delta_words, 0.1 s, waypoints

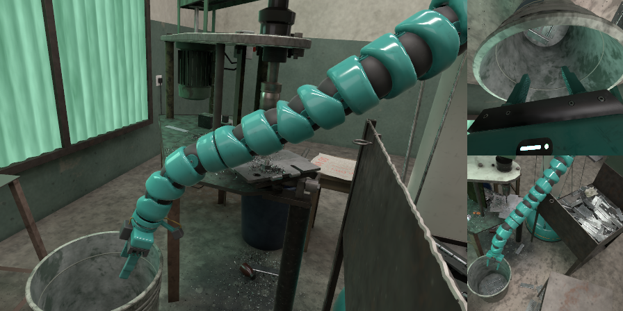R -237 527 594, -40 91 -7, 30 6 -95, 64. Camera 898, 2 35 94, 100 -7 0

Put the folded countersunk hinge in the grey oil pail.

R right 1 up 44 near 23 tipnear 2 ccw 2 tipright 8
